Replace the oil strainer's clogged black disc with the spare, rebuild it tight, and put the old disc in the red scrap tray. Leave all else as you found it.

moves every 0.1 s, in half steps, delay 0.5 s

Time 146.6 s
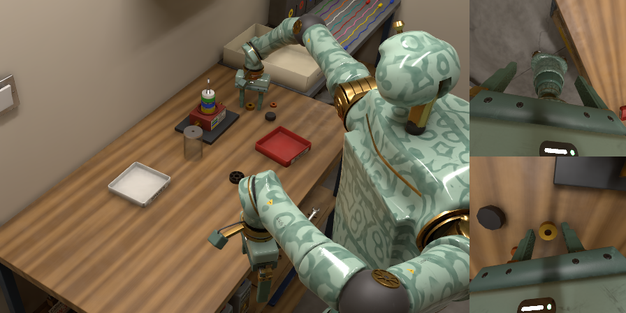C540 R525776649500600500402500519050e560678603 L523720425499600500476500597110e558654363

hold
R501492498
R499478497
R495450497500492500500e490454491
R488424492500484500500
R478410483500480500500
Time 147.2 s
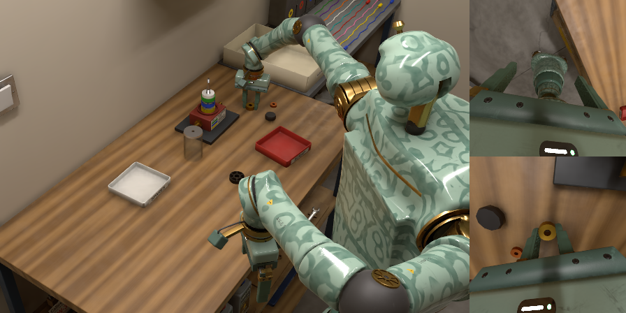C540 R525776649500600500402500519029e560678603 L523720425499600500476500597110e558654363

R471410475500480500500
R461414469498480499500
R454420464497480501500
R448424463499478502500
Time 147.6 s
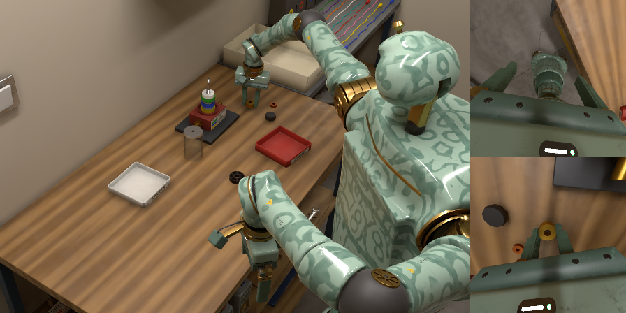C540 R524769648500600500401500515029e558669601 L523720425499600500476500597110e558654363

R443428459500478500500
R441436455500480500500
R438442453500480500500e472472469
R434448451500480500500e465480469
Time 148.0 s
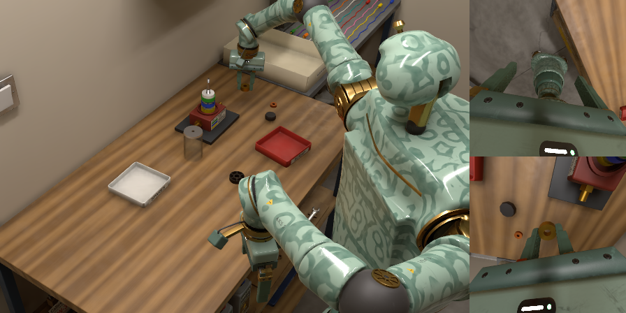C540 R517750642500600500400500500029e557655596 L523720425499600500476500597110e558654363

R434458451499480502500e467488473
R448484460499484502500
R465504474499488502500
R483508489
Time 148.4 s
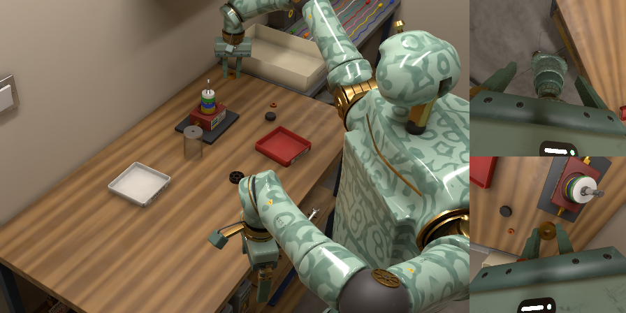C540 R504735633500600501401500484029e552647590 L523720425499600500476500597110e558654363

hold
R501500498
R501498498
hold
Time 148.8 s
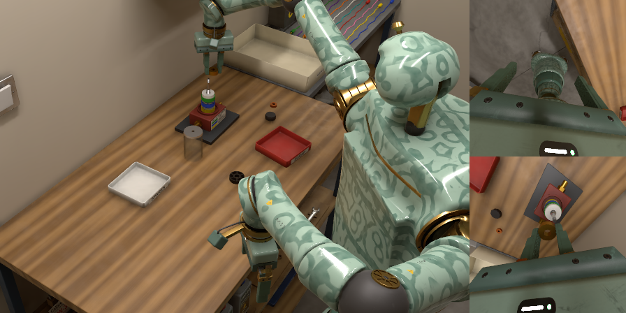C540 R490730623500600500405500469029e546647586 L523720424499600500476500597110e558654363

hold
R500510500
R500524500
R500538500
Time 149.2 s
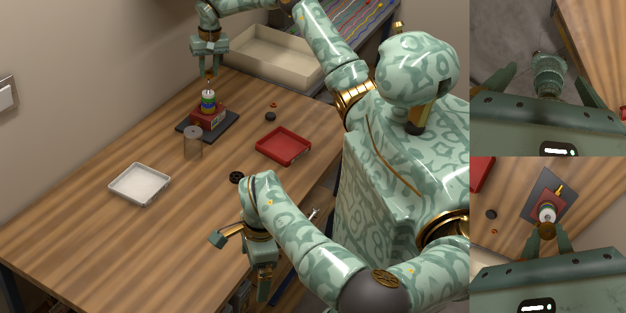C540 R489730622500600500405500469029e545647586 L523720425499600500476500597110e558654363

R501544498
R503548499
R502546501
R502526501
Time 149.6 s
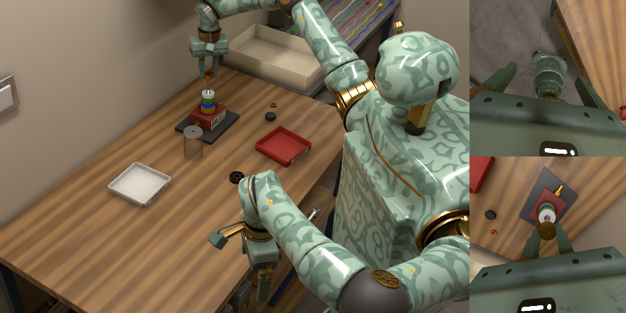C540 R489733622500600500405500469029e545648586 L523720424499600500476500597110e558654363

hold
R500500500
hold
R500500500500502500500
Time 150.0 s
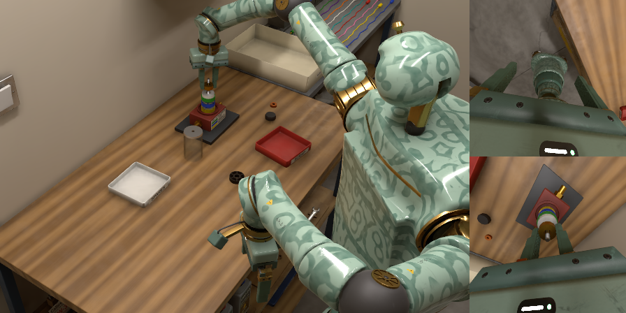C540 R489743622500600500405500469029e543654588 L523720425499600500476500597110e558654363

R500502500500516500500
R500502500500536500500
R500502500500568500500e481492485
R500502500500594500500
R500502500499606497500
R499502502498608499500
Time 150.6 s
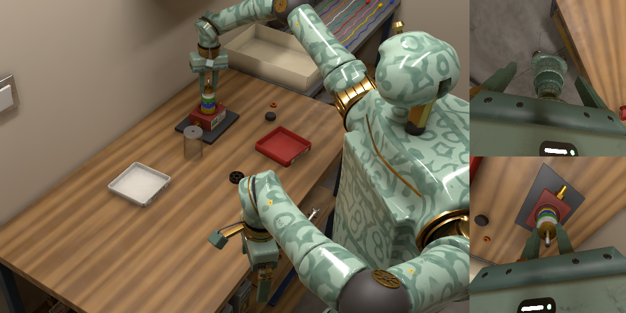C540 R489744622500600500404500474029e543655588 L523720424499600500476500597110e558654363

R499502502498608499500
R497502501498608499500e472498477
R496502502498610499500
R496502502498608499500
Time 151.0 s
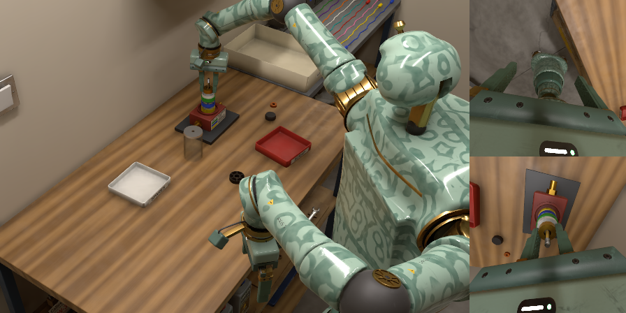C540 R490744622500600500404500527029e539653585 L523720424499600500476500597110e558654363

R495502504498608499500
R495502504498608499500e470508473
R496502507498608499500
R496502507498608499500
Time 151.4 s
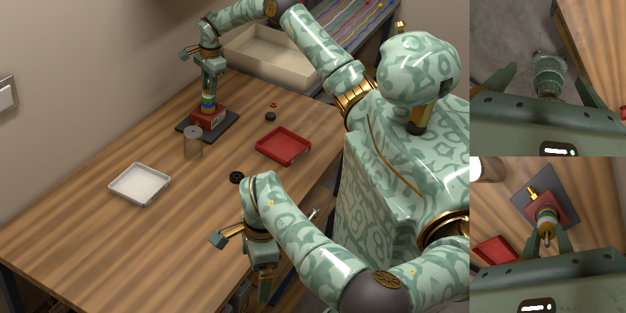C540 R490744622499600500454500589029e535651580 L523720424499600500476500597110e558654363

R494502508500608500500e488506489
R496502509501608498500e494506498
R496502509499608497500e499506502
R496502509500608500500e502502504
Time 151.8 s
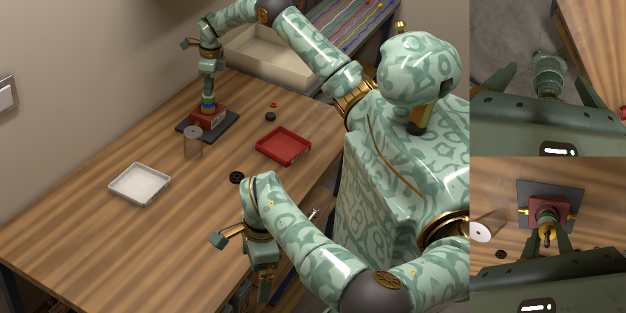C540 R490744621500600500544500590029e529652574 L523720424499600500476500597110e558654363

R498502511501608498500e498504499
R498502511501608498500e497504498
R500502510501608498500e498502499
R500502510501608498500e501502503
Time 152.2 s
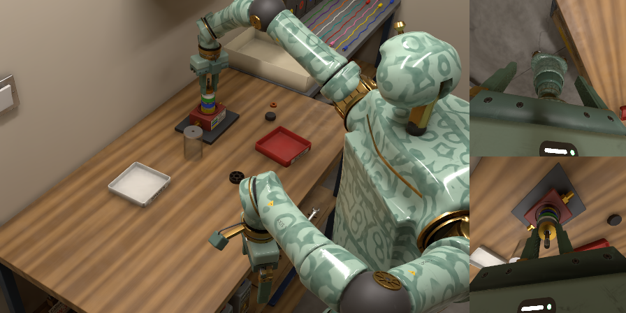C540 R490745621500600499592500538029e527653573 L523720424499600500476500597110e558654363

R500502510499608497500e501504503
R502502508499608497500e498506503
R503500509499608497500e496506499
R504500508499608497500e496506502
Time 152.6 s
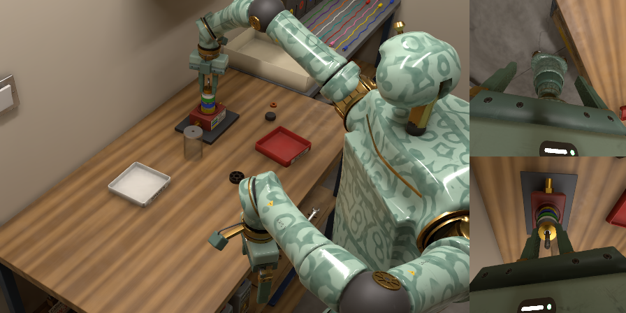C540 R489745621499600499591500458029e527653573 L523720424499600500476500597110e558654363

R503500507499608497500e501504506
R503500507498600499500
R504500505498562499500
hold
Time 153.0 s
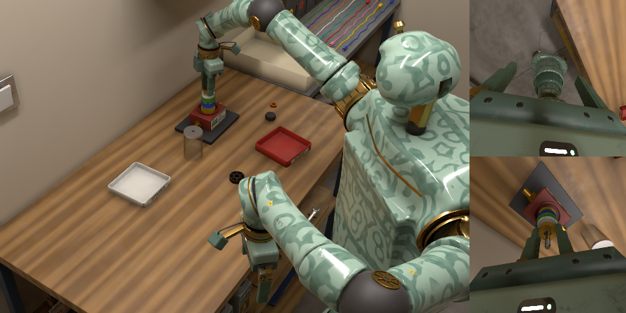C540 R489745621499600500521500402029e527653572 L523720424499600500476500597110e558654363

R504500505498504499500
hold
R504500505498496499513
R502500504498482499500
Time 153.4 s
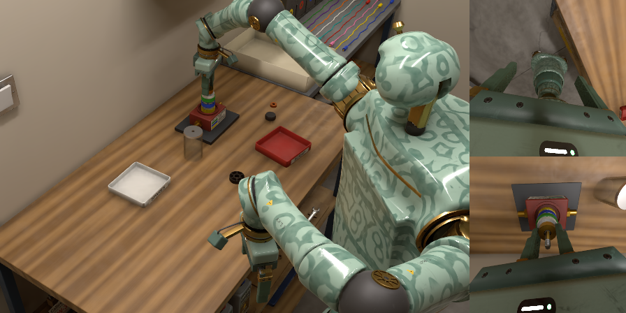C540 R489745622499600501458500409029e526653571 L523720424499600500476500597110e558654363

R502500501498464499500
R501500498500432500500
R502498497502404501500
R501498498502394501500
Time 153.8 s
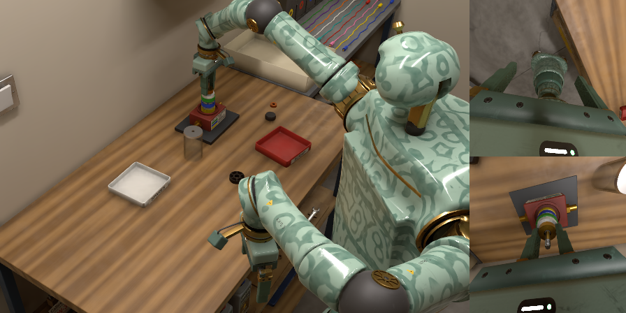C540 R489745622499600501454500411029e526653571 L523720424499600500476500597110e558654363

R500500500500394500500
R500500500500394500500
R501500498499392502500
R501498498501392503500
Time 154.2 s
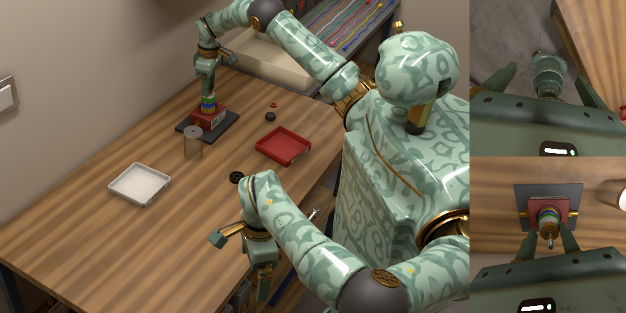C540 R489745622500600500491500400042e529652575 L522720425499600500476500597110e558654363

R500498500502392501500
R500500500502392501500
R500500500500394500500
R503498499500394500500
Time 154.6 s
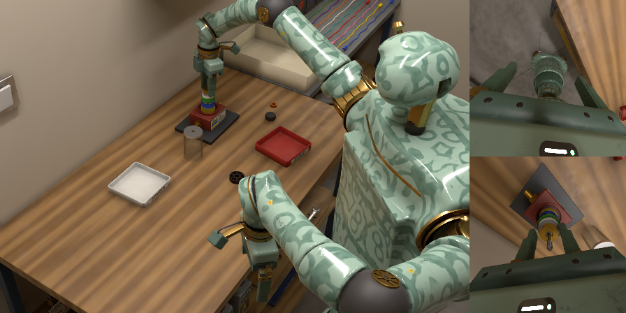C540 R489745622500600500567500425042e535652581 L523720425499600500476500597110e558654363

R503498499501392503500
R501500498501392503500
R500500500502394501500
R500500500502394501500
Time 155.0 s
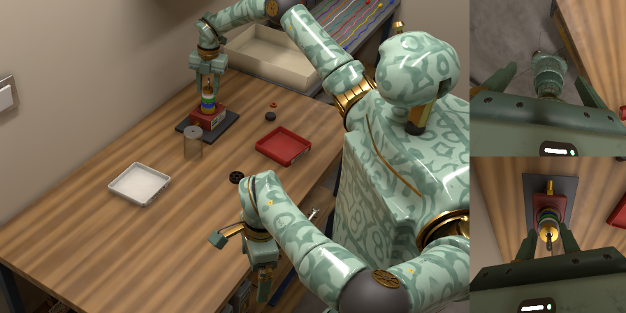C540 R489745622500600500600500499042e540653586 L523720425499600500476500597110e558654363

R500500500500392500500
R500498500500392500500
R502498501499394502500
R501498498501392503500
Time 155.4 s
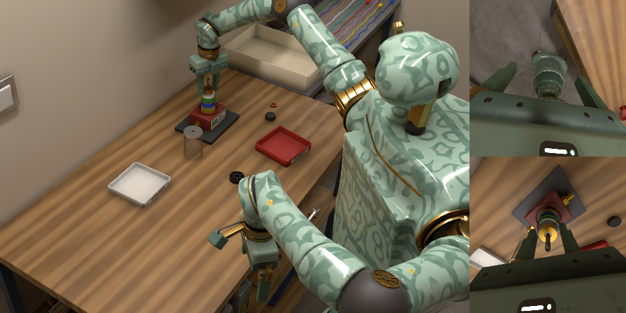C540 R489745622500600500569500572042e544655590 L523720425499600500476500597110e558654363

R501500498502392501500
R500500500500392500500
R500500500500394500500
R500498500501394503500
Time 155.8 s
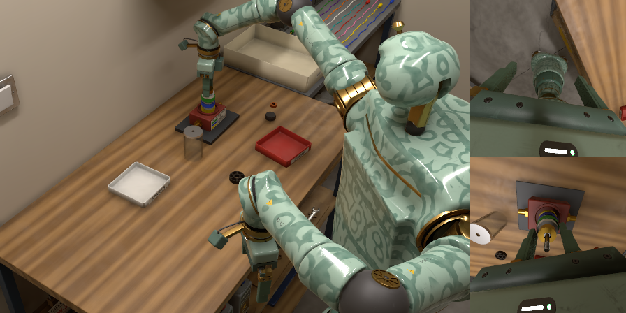C540 R489745622500600500494500600042e547658593 L523720425499600500476500597110e558654363

R503498499501400503500
R503500499500438500500
R501500498500478500500
R500500500
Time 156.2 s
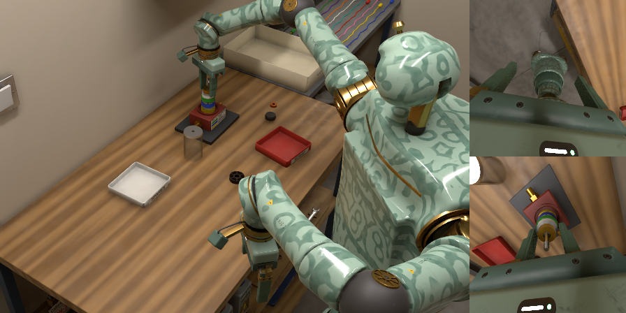C540 R489745622500600500417500556042e549661595 L523720425499600500476500597110e558654363

hold
R502498501500504500475
R502498501500518500500
R500500500499536497500
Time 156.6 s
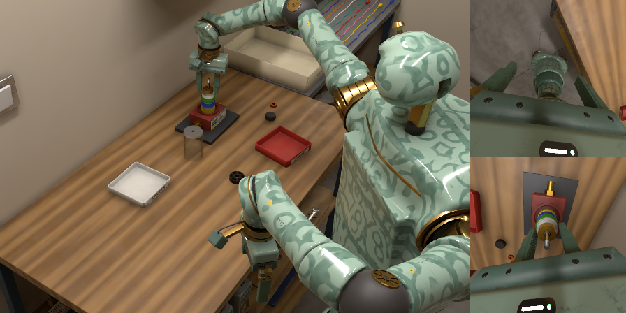C540 R489745622500600500401500511042e551662596 L523720425499600500476500597110e558654363

R497500501498566499500
R497498501500592500500e491488492
R497498501500602500500
R497498501500606500500
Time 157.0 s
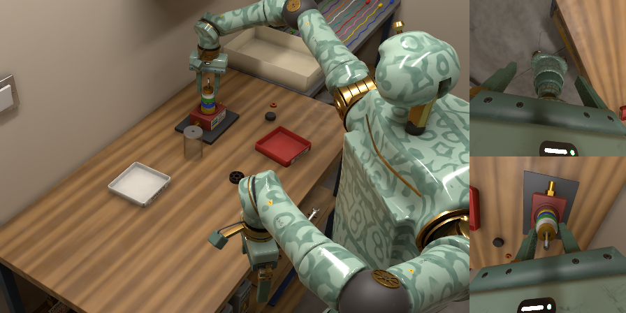C540 R490745622500600500401500513031e551662596 L523720425499600500476500597110e558654363

R497498501500606500500
R497498501498606499500
R496498502498606499500
R496498502498606499500
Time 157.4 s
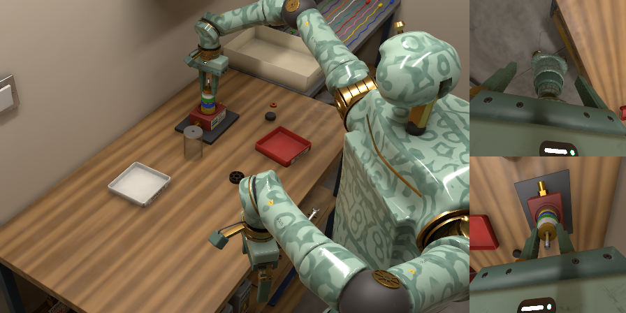C540 R490745622500600500429500570031e549660594 L523720424499600500476500597110e558654363

R496498502498606499500
R496498502500606500500e478486483
R495498504500606500500
R497498505500606500500
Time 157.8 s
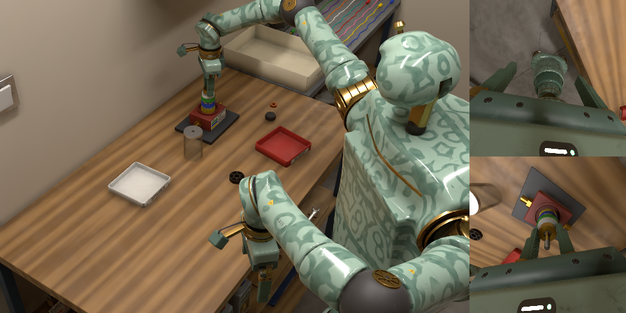C540 R490745622500600500501500600031e547658593 L523720424499600500476500597110e558654363

R497498505500606500500
R497498505501604498500
R497498505501604498500
R497498505501606498500
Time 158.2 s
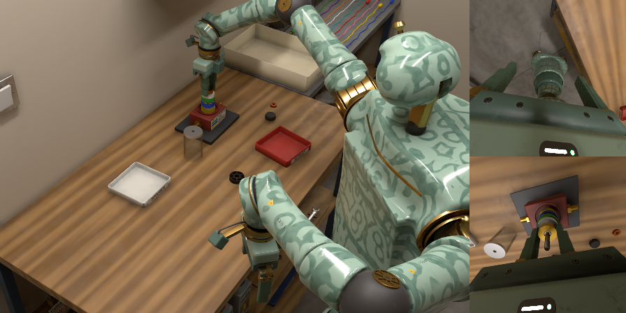C540 R490745621500600500565500576031e544655589 L523720424499600500476500597110e558654363

R498498506501606498500
R499498504501606498500
R499498504501606498500
R499498504499606497500
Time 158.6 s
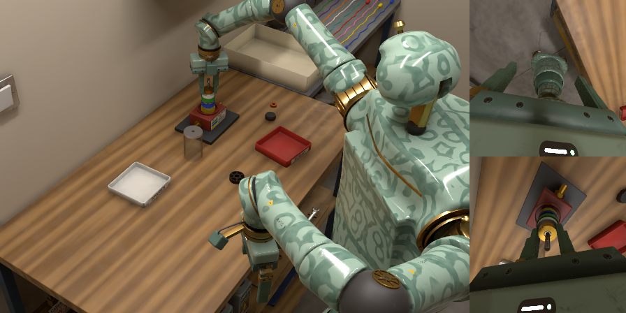C540 R489745621500600499600500497031e540653586 L523720424499600500476500597110e558654363

R501498506499606497500
R501498506499606497500
R501498506499606497500
R499498504499598497500
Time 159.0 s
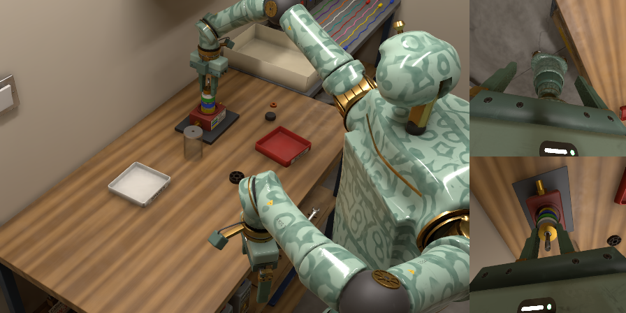C540 R489745621499600500574500433031e536652581 L523720424499600500476500597110e558654363

R501498503500562500500
R501498503500522500500
hold
hold
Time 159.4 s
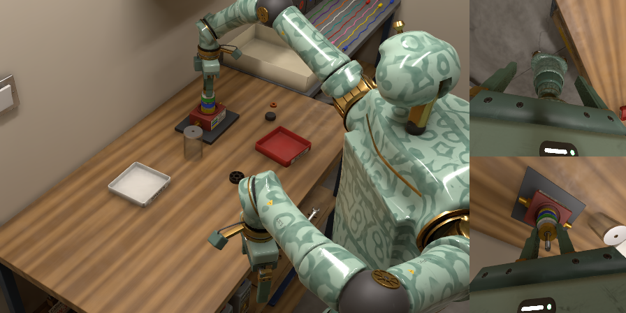C540 R489745622500600500504500400031e530652576 L523720424499600500476500597110e558654363

R502500501
hold
hold
hold
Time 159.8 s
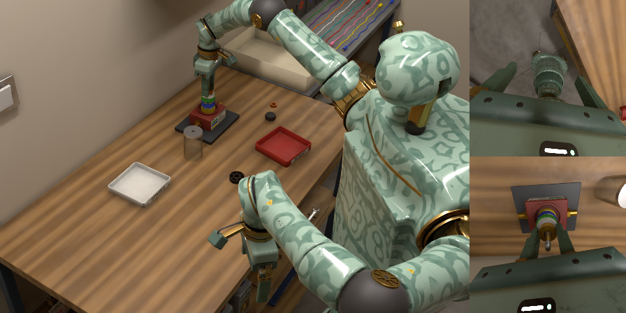C540 R489745622500600500467500405031e528653574 L523720424499600500476500597110e558654363

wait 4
R500500500500498500511
R502498501500484500500
R502498501500464500500
R500498500500434500500
R500498500501408503500
R500498500501396503500
R501500498502394501500
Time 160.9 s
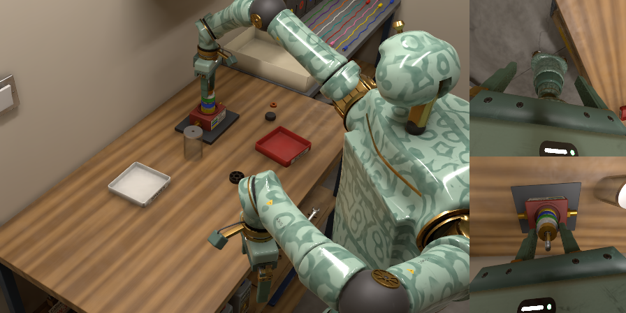C540 R489745622500600500472500404042e529653574 L523720425499600500476500597110e558654363

R501500498502394501500
R500498500500394500500
R500498500500394500500
R500500500502394501500
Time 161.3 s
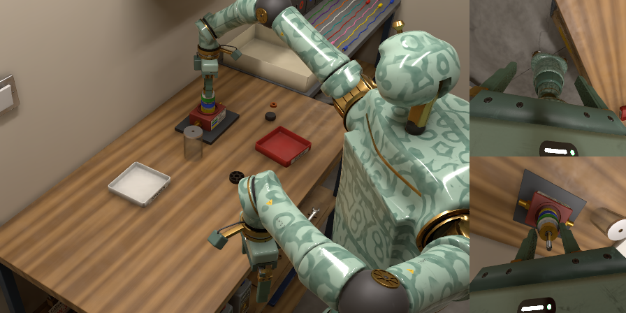C540 R489745622500600500544500410042e533652579 L523720425499600500476500597110e558654363

R501500498502394501500
R503498499499394502500
R502498501499396502500
R500500500502396501500
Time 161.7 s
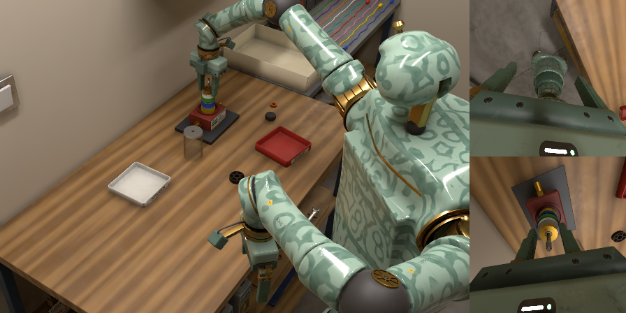C540 R489745622500600500592500461042e538653584 L523720425499600500476500597110e558654363

R500500500502394501500
R500498500501394503500
R501498498499394502500
R501500498500394500500
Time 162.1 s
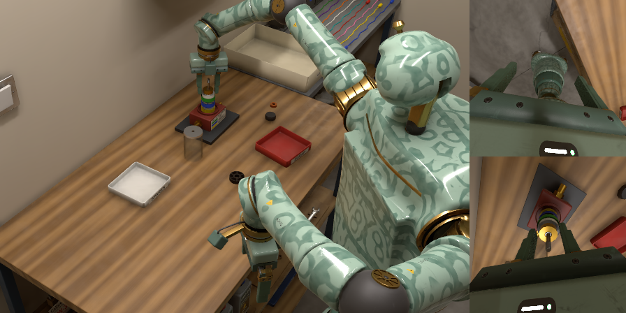C540 R489745622500600500592500539042e543655589 L523720425499600500476500597110e558654363

R500500500502394501500
R502500501502394501500
R503498499502394501500
R501498498499394502500
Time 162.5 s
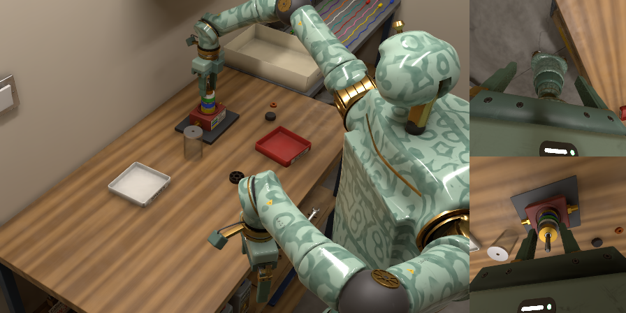C540 R489745622500600500535500594042e546657592 L523720425499600500476500597110e558654363

R500500500499394502500
R500500500502394501500
R500500500502394501500
R502498501500402500500
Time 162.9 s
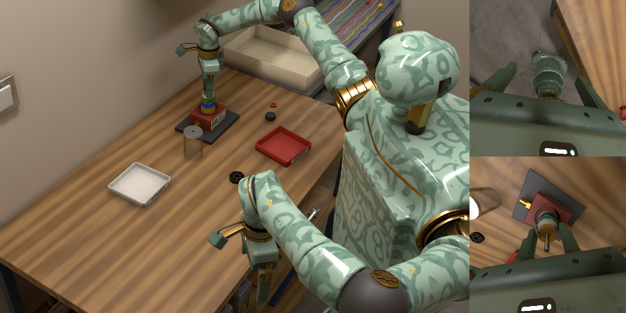C540 R489745622500600501456500590042e549659594 L523720425499600500476500597110e558654363

R503498499500438500500
hold
hold
hold
